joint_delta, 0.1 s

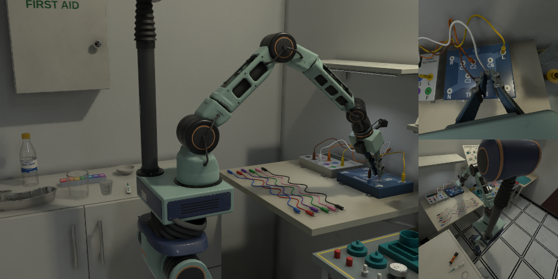R joints 4 41 -6 91 40 21 -51, 721 -53 80, 54 9 -84, 16 -99 -1, 10. Torso joints 372. Base. Camera -482 -1178 555, 41 88 -23, 91 -42 0

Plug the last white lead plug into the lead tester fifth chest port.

R503513503496501499498495
